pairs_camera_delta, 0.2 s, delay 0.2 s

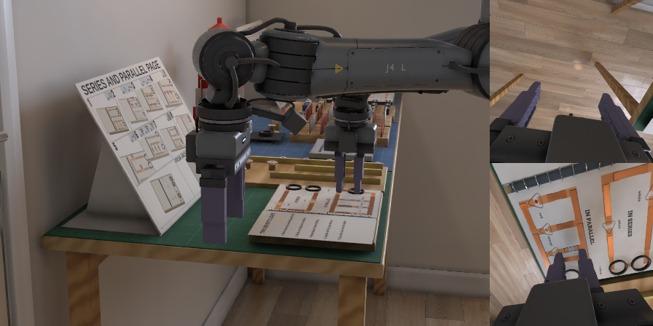R 203 45 1499, 0 97 26, -96 -7 25, 24. L -26 74 985, 0 97 25, 20 -24 95, 94. Base. Camera 466, 0 -97 -25

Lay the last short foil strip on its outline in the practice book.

R: position x=-3 y=+14 z=-3 rotation rx=-0.5 ry=-2.9 rz=-0.8 grip=-2 | L: position x=+0 y=+0 z=+0 rotation rx=+0.1 ry=+0.0 rz=+0.0 | base forward=+0 left=+0 turn_left=+0.0
